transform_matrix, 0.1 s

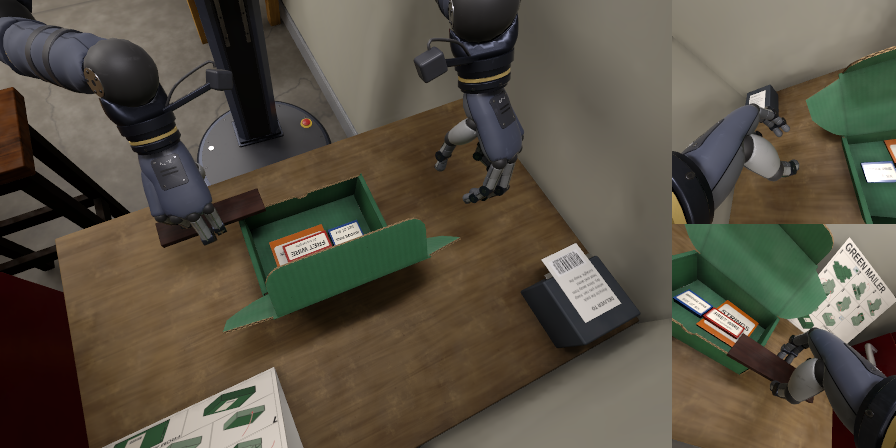R 555 -156 121, -1 0 -100, 100 6 -1, 35, tips 15 20 124, 24 71 125, 6 71 125, -10 43 56, -22 42 51. L 647 211 184, 3 -17 -98, -93 -36 3, 47, tips 15 -16 125, 24 -78 126, 7 -78 125, -10 -40 66, -21 -39 60. Base. Camera 829 -73 631, -35 18 -92, 35 94 5
right matrix: -0.065 0.998 -0.007 0.555 0.998 0.065 0.000 -0.156 0.000 -0.007 -1.000 0.121; gripper: 0.035; thumb: 0.015 0.020 0.124; index: 0.024 0.071 0.125; middle: 0.006 0.071 0.125; ring: -0.010 0.043 0.056; little: -0.022 0.042 0.051
left matrix: 0.362 -0.931 0.032 0.647 -0.916 -0.362 -0.173 0.211 0.172 0.033 -0.984 0.184; gripper: 0.047; thumb: 0.015 -0.016 0.125; index: 0.024 -0.078 0.126; middle: 0.007 -0.078 0.125; ring: -0.010 -0.040 0.066; little: -0.021 -0.039 0.060
base: 0.000 0.000 0.000

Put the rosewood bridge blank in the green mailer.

right matrix: -0.055 0.998 -0.002 0.579 0.998 0.055 -0.006 -0.098 -0.006 -0.002 -1.000 0.119; gripper: 0.021; thumb: 0.017 0.035 0.121; index: 0.023 0.064 0.124; middle: 0.006 0.065 0.123; ring: -0.011 0.044 0.055; little: -0.021 0.042 0.051
left matrix: 0.362 -0.932 0.032 0.647 -0.916 -0.362 -0.174 0.211 0.174 0.034 -0.984 0.184; gripper: 0.048; thumb: 0.015 -0.015 0.125; middle: 0.007 -0.078 0.126; ring: -0.010 -0.040 0.065
